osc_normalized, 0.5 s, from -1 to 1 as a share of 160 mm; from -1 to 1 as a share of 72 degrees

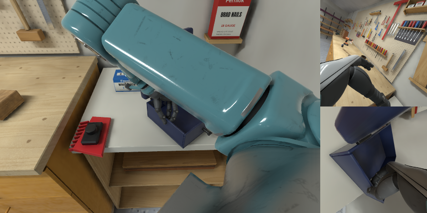R 348 -383 1071, -48 31 -82, -28 -94 -19, 1, tips 14 35 124, 21 50 125, 4 51 124. L 454 -11 1435, 51 -79 -33, -85 -52 -8, 96, tips 15 12 123, 21 -106 124, 4 -106 125. Camera 82 -61 1537, 50 -53 -69, -73 -69 0

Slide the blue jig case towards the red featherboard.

[0.380, 0.394, 0.000, 0.001, -0.001, -0.184, 1.00, 0.000, 0.000, 0.000, 0.000, 0.000, 0.000, 0.000, 0.000, 0.000, 0.000, 0.000, 0.000, 0.000, 0.000, 0.000, -1.00, 0.000, 0.000, 0.000, 0.000, 0.000, 0.000, 0.000, 0.000, 0.000]
